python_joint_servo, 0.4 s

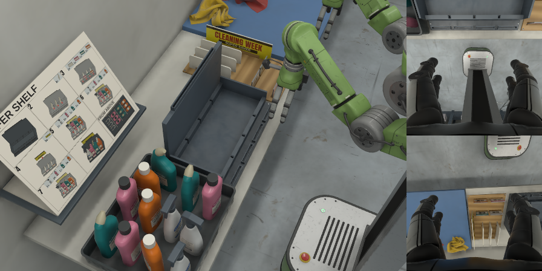R joints 29 -37 93 62 106 163 -12, 385 -364 275, 0 0 -100, 0 100 0, 126, tips 18 -74 147, 18 74 147, -18 74 147, -18 -74 147. L joints -24 -42 95 64 109 161 -137, 384 61 275, 0 0 -100, 0 -100 0, 126, tips 18 74 147, 18 -74 147, -18 -74 147, -18 74 147. Torso joints 829. Base. Camera 189 1009 1311, 28 -54 -79, -89 -45 0
right.servo_j([0.501, -0.637, 1.617, 1.077, 1.858, 2.848, -0.213])
right.gripper.move(0.126)
right.move_thumb(0.018, -0.074, 0.147)
right.move_index(0.018, 0.074, 0.147)
right.move_middle(-0.018, 0.074, 0.147)
right.move_ring(-0.018, -0.074, 0.147)
left.servo_j([-0.421, -0.732, 1.664, 1.114, 1.896, 2.808, -2.396])
left.gripper.move(0.126)
left.move_thumb(0.018, 0.074, 0.147)
left.move_index(0.018, -0.074, 0.147)
left.move_middle(-0.018, -0.074, 0.147)
left.move_ring(-0.018, 0.074, 0.147)
torso.move(0.829)
base.move(0.000, 0.000, 0.000)

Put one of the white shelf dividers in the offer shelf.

right.servo_j([0.497, -0.618, 1.609, 1.062, 1.858, 2.848, -0.210])
left.servo_j([-0.418, -0.713, 1.660, 1.096, 1.897, 2.807, -2.398])
base.move(0.011, -0.002, 0.003)
